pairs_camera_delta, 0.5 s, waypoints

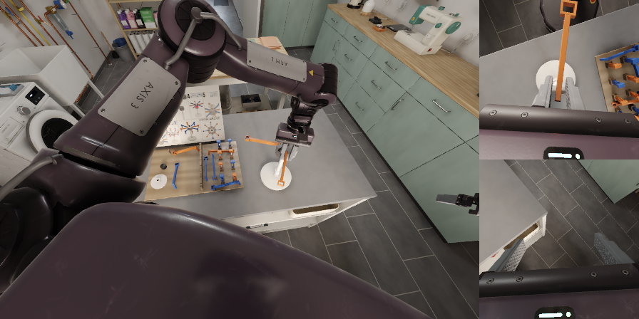R 570 117 383, 40 12 91, 86 29 -42, 110. L 172 -12 588, -6 72 69, -97 -21 13, 20. Base. Head 22 57. Camera 1611, 0 -54 -84

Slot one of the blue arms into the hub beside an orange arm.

R: position x=+0 y=+0 z=+0 rotation rx=+0.0 ry=+0.1 rz=+0.0 | L: position x=-15 y=-12 z=-18 rotation rx=+0.5 ry=-2.9 rz=-3.3 grip=+4 | base forward=+0 left=+0 turn_left=+0.0 | head pan=+0.2 tilt=+0.0
